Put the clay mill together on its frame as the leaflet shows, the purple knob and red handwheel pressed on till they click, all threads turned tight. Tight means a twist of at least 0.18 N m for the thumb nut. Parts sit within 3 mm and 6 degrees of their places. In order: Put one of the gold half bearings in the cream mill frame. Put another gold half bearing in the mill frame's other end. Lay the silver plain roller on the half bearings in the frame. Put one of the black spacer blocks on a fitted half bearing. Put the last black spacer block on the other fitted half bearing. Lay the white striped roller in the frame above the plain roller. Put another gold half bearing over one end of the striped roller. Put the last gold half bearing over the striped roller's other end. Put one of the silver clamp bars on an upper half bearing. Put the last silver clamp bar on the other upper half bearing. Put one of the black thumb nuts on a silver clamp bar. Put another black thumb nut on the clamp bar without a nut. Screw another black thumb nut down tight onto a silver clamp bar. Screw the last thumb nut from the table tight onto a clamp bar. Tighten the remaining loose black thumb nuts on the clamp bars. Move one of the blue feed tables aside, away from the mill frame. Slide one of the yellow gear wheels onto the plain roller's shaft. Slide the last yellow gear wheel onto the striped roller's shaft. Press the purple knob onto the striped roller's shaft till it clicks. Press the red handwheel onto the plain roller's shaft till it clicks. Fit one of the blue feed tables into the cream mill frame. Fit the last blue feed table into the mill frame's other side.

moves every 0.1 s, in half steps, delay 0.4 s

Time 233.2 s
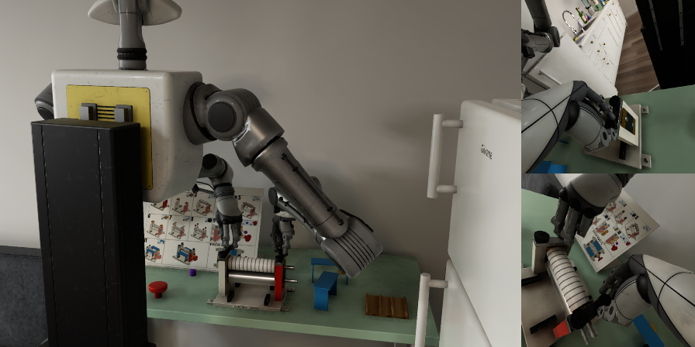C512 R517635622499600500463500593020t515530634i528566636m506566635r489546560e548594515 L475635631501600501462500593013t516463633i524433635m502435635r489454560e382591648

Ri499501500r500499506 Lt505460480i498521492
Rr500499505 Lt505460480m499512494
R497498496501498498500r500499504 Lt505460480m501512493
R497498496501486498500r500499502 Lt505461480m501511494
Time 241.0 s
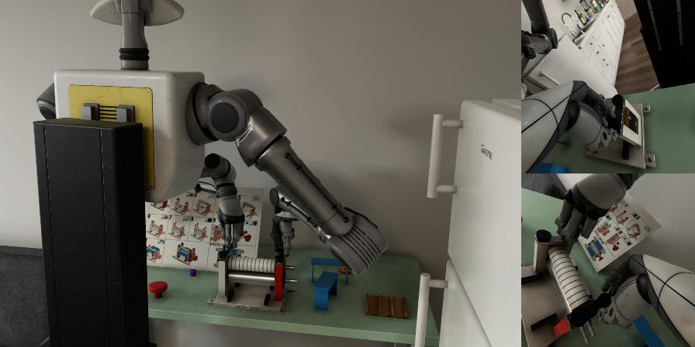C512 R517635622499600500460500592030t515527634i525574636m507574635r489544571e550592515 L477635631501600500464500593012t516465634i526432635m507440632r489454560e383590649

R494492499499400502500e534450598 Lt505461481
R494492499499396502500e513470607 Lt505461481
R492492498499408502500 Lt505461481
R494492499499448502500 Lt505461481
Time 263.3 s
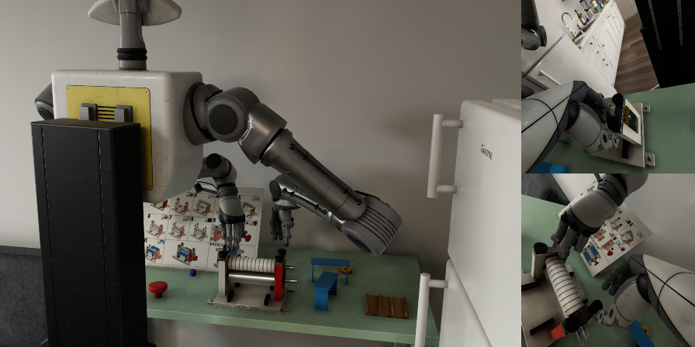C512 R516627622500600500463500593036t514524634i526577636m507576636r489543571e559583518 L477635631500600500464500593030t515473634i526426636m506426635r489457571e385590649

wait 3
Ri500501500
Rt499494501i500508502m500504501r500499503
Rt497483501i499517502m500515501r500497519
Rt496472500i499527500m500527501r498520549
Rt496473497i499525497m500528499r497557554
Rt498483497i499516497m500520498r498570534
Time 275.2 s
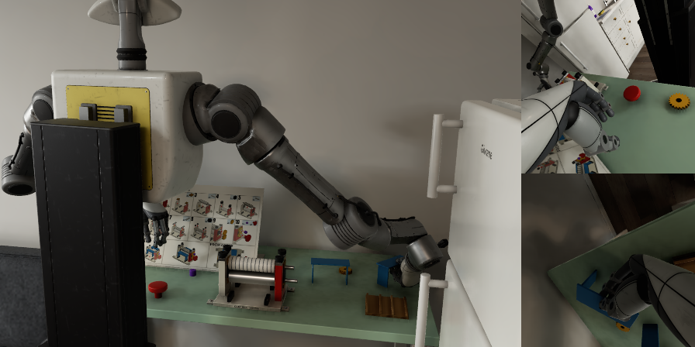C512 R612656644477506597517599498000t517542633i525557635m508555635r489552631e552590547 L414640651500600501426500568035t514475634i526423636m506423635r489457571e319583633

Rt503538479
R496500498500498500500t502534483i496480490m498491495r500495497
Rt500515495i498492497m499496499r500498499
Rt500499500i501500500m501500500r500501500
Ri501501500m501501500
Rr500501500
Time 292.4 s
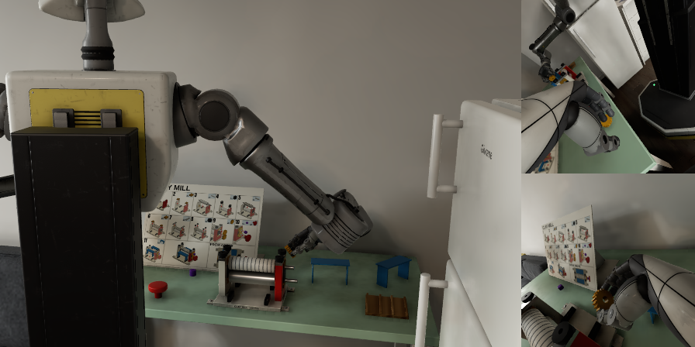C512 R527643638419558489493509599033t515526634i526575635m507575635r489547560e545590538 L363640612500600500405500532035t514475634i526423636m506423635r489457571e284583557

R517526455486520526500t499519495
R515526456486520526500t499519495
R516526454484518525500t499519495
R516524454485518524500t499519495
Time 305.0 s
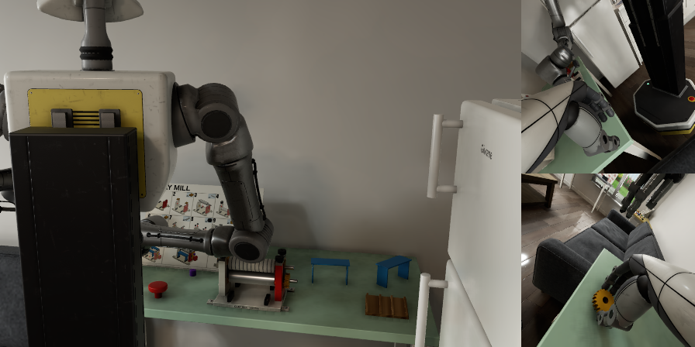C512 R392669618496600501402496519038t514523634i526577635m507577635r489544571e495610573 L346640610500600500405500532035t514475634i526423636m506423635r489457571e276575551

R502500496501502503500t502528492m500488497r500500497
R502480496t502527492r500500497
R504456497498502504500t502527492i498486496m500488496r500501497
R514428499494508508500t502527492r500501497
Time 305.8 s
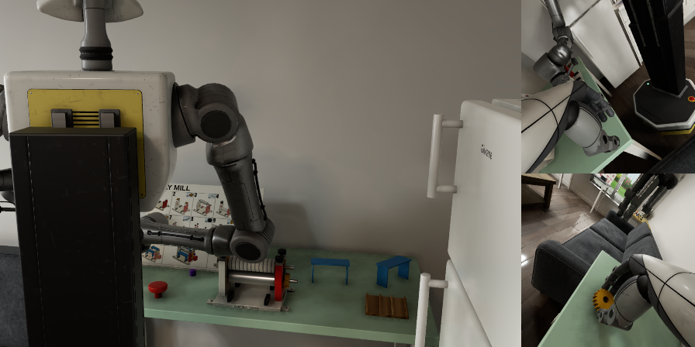C512 R392665618496600500402496520032t515526634i526575635m506575635r489544564e496609573 L346640611501600500405501532035t514475634i526423636m506423635r489457571e276575551

R532396499482520517500t502527492 L501498498
R541402499481520519500t502527492
R554414497481520519500t502527492
R577444496482522520500t502527492
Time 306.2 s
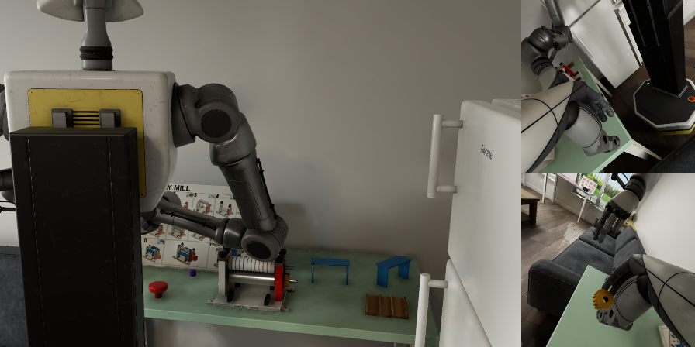C512 R397644617483598492406487532032t515526634i526575635m507575635r489545561e504608571 L346640611500600500405501532035t514475634i526423636m506423635r489457571e276575551

R599474494480522521500t502527492
R611492492480522521500t502527492e587474422
R615500494480522521500t502527492e585466418
R613502493481522522500t501527492e580456423
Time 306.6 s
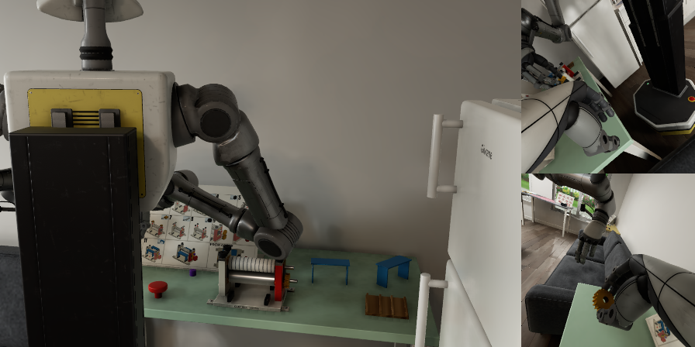C512 R407622617466592482416479550032t515526634i526575635m507575635r489547560e518604564 L346640611501600500405501532035t514475634i526423636m506423635r489457571e276575551

R612504494481522519500t501527492e577448428
R612504494481522519500t501527492e568444432
R612504494480522521500t501527492e560444435
R613504493482520520500t501527492e549448438
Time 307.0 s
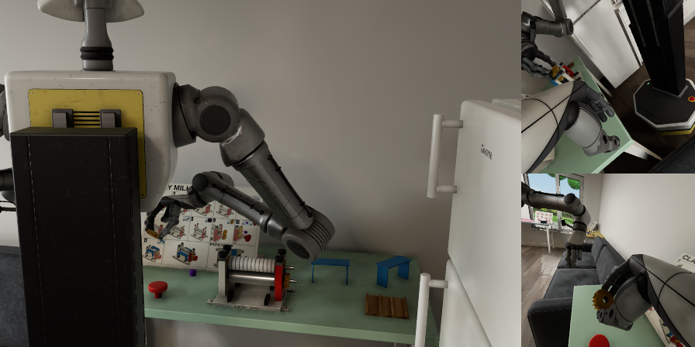C512 R430620616449583476429475566032t515526634i526575635m507575635r489547560e536597547 L346640610500600500405501532035t514475634i526423636m506423635r489457571e276575551

R613504493482520520500t501527492e537458440
R613504493481522519500t501527492e522470442
R611504492480522521500t501527492e511480445
R609504491480520521500t501527492e503488452
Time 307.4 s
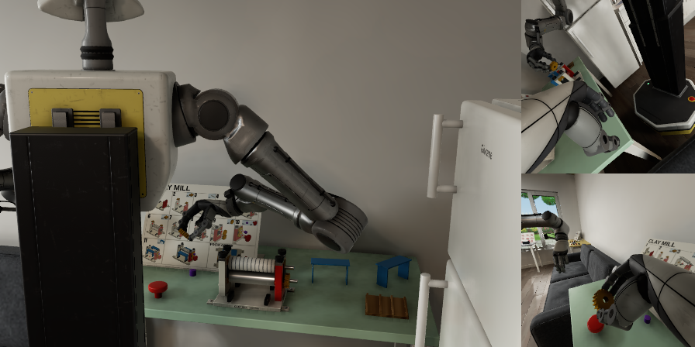C512 R453620615434571475445476580032t515526634i526575635m507575635r489547560e549585532 L346640611500600500405501532035t514475634i526423636m506423635r489457571e276575551

R609504491481520519500t501527492
R608504493481520519500t501527492
R609506491481520519500t501527492
R609506491480520521500t501527492
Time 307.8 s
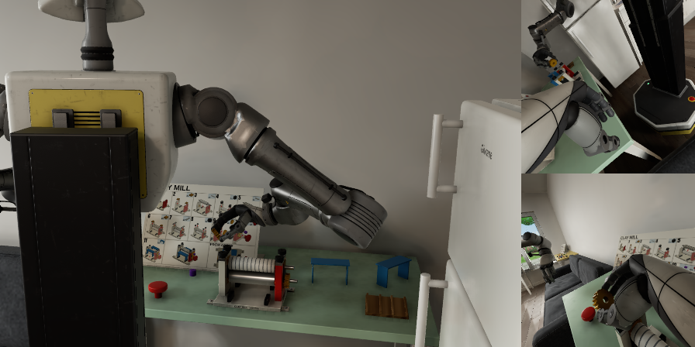C512 R477621614420556479463481591032t515526634i526575635m507575635r489547560e553580519 L346640611500600500405501532035t514475634i526423636m506423635r489457571e276575551

R608506490481520522500t501527492
R606508489481522522500t501527492e502494492
R601512489480522521500t501527492e504494497
R584528491480522521500t501527492
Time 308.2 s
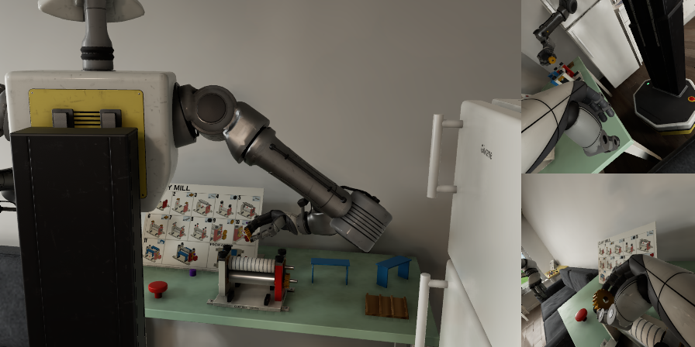C512 R500621613410542486480490597032t515526634i526575635m507575635r489547560e552579512 L346640611500600500405501532035t514475634i526423636m506423635r489457571e276575551

R564546491480522521500t501527492
R545562492480522521500t501527492
R533574493480522521500t501527492
R526576494480522521500t501527492
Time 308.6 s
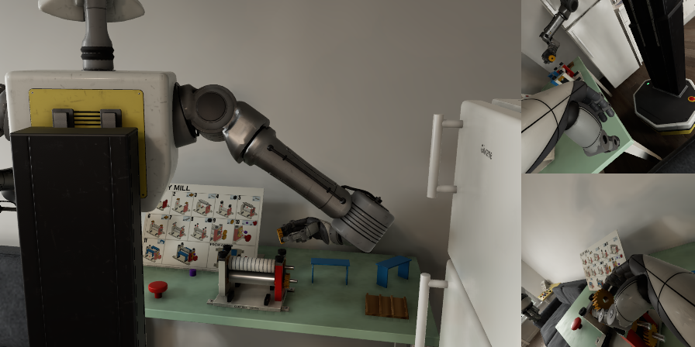C512 R520621612404527495495500600032t515526634i526575635m507575635r489547560e552578510 L346640611500600500405500532035t514475634i526423636m506423635r489457571e276575551

R524574493481522519500t501527492
R514562494484518517500t501527492e482524517
R502546496487514511500t501527492m500487495
R486524501493508505500t500527492
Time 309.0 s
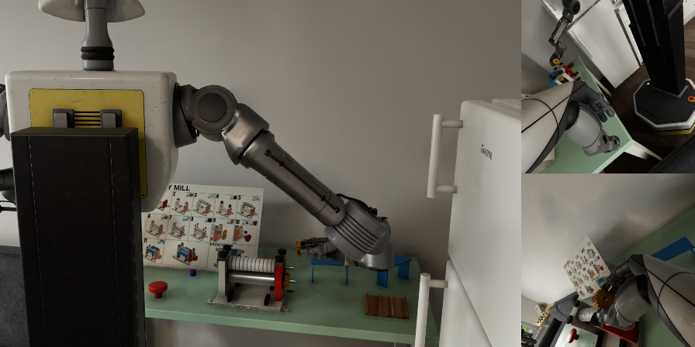C512 R532633611401512509510516598032t515526634i526575635m507575635r489547560e548584512 L346640611500600500405500532035t514475634i526423636m506423635r489457571e276575551

R476508503t500527492
R481500501t500527492
Rt500527492
Rt500527492
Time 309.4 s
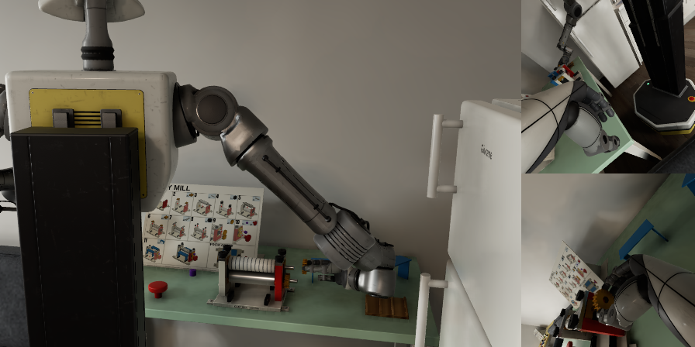C512 R535647611402501522521530593032t515526634i526575635m507574635r489547560e543591515 L346640611500600500405500532035t514475634i526423636m506423635r489457571e276575551

Rt500527492
Rt500527492
Rt500527492i498487497
R496498498t500527492
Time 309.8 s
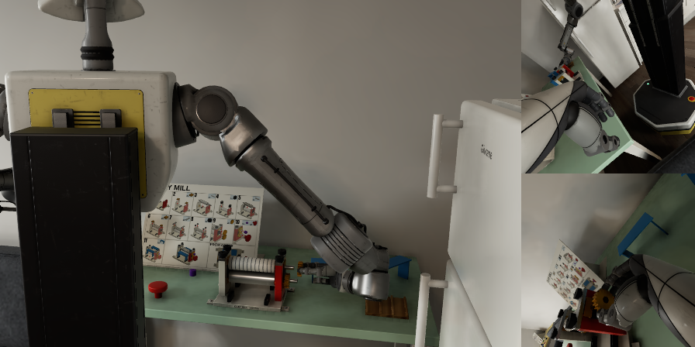C512 R532648612403501522522531593032t515526634i526575635m507574635r489547560e543591514 L346640611500600500405500532035t514475634i526423636m506423635r489457571e276575551

Rt500527492
R496498498t500527492
Rt500527492
Rt500527492
Rt500527492
R498498499t500527492
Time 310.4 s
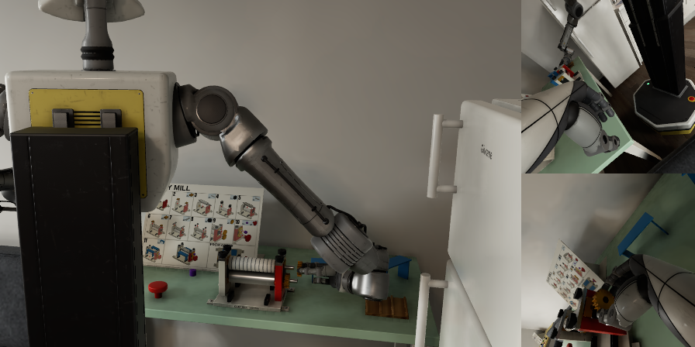C512 R532648612403501522522530593032t515526634i525575635m507574635r489547560e543591514 L346640611500600500405500532035t514475634i526423636m506423635r489457571e276575551

R494496499499502502500t500527492
R491494500t500527492
R491496500500502500500t500527492
R491498500t500527492
R489498499t500527492
R489498499t500527492
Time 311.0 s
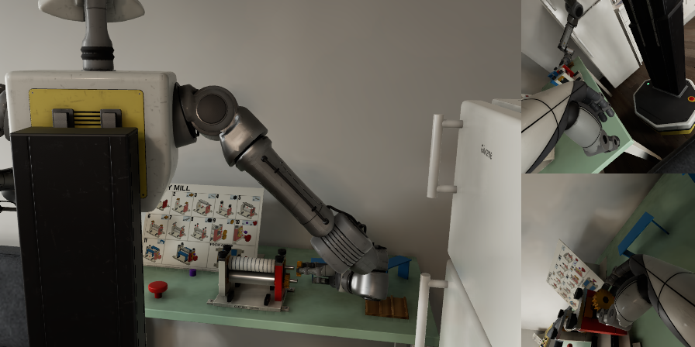C512 R531647612403500523522531592032t515526634i525575635m507574635r489547560e542591513 L346640611500600500405500532035t514475634i526423636m506423635r489457571e276575551

R491498500t500527492
R493498501t500527492
Rt500527492
Rt500527492
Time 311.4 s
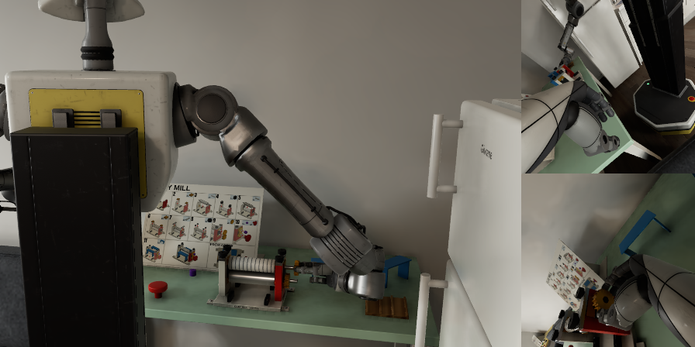C512 R530647612403500524523531592032t515526634i525575635m507574635r489547560e542591512 L346640611500600500405500532035t514475634i526423636m506423635r489457571e276575551

Rt500527492
Rt500527492
R496498498t500527492
R487498500t500527492
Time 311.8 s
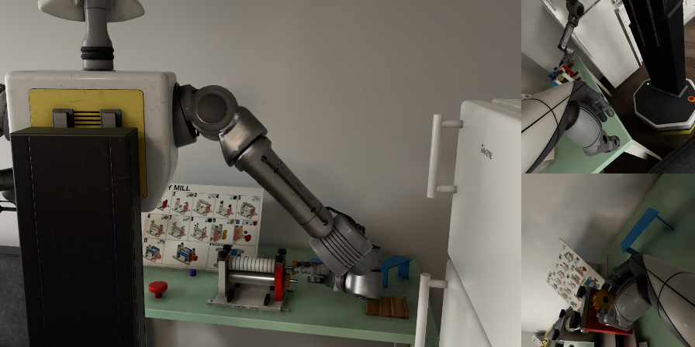C512 R528647613403500524523531592032t515526634i525575635m507574635r489547560e542591512 L346640611500600500405500532035t514475634i526423636m506423635r489457571e276575551

R481498501502500501500t500527492
R481498501t500527492
R483498502t500527492
R487498500t500527492
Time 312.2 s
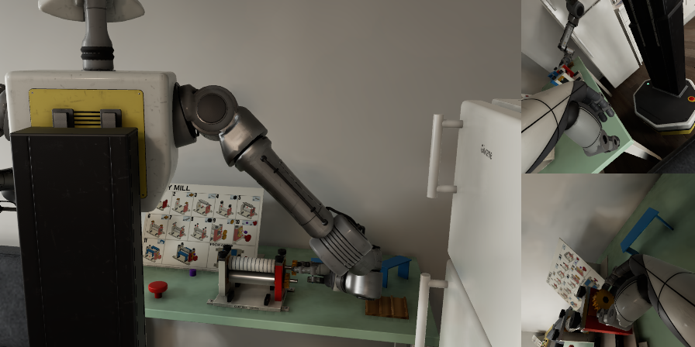C512 R528647613403500524523531592032t515526634i525575635m507574635r489547560e542591512 L346640611500600500405500532035t514475634i526423636m506423635r489457571e276575551

R491498500t500527492
Rt500527492
Rt500527492
Rt500527492
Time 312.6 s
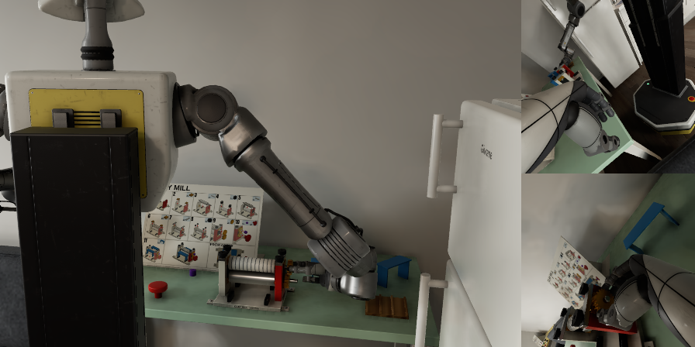C512 R524647613403500524523531593032t515526634i525575635m507574635r489547560e540592511 L346640611500600500405500532035t514475634i526423636m506423635r489457571e276575551

Rt499527492
Rt499518495i499491498m500492497
Rt500504499i500498499m500498499
Rt500499500i500501500m500501500
hold
Ri500501500m500501500
Rt500499500i500501500
Rt500497500i500504500m500503500
Rt499493500i499507500m500508500r500498504
